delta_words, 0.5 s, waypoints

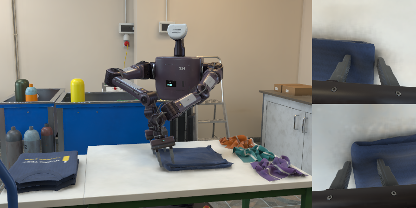R 20 521 1688, 19 98 -11, 97 -17 17, 48. L 54 520 1488, 22 94 -28, -97 17 -17, 49. Base. Camera 1349, 0 16 99, 100 0 0

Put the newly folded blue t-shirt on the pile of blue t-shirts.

R down 10 tipaway 0 L down 11 away 1 tipaway 0 B500500500
